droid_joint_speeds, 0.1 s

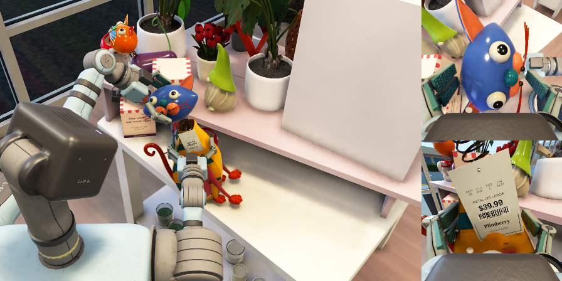R joints 10 -1 102 1 -25 -5, 581 -203 230, 100 1 -4, 1 -100 5, 107. L joints 86 -22 30 32 -85 -61, 574 -136 382, 21 -68 -70, -98 -10 -20, 120. Torso joints 387. Camera -345 -208 1101, 73 -4 -68, -3 -100 3

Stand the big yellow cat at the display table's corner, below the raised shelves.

[0.00, 0.00, 0.00, 0.00, 0.00, 0.00, 0.22, 0.06, -0.01, -0.15, 0.02, 0.09, -0.03, 0.00, 0.000]
